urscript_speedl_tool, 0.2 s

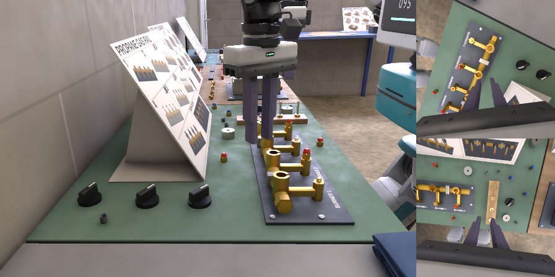R 209 169 869, 0 100 0, 9 0 100, 27. L 89 226 575, 0 100 0, -87 0 -50, 27. Base. Camera 316, -1 37 93, 100 3 0

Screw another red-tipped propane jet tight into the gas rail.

speedl(in_tool([0.000, 0.000, 0.000, 0.00, 0.00, 0.00]), a=5) # right
rq_move(200) # right
speedl(in_tool([-0.141, 0.026, 0.057, -0.03, 0.03, -1.97]), a=5) # left
rq_move(202) # left
set_base([0.000, 0.000, 0.00])
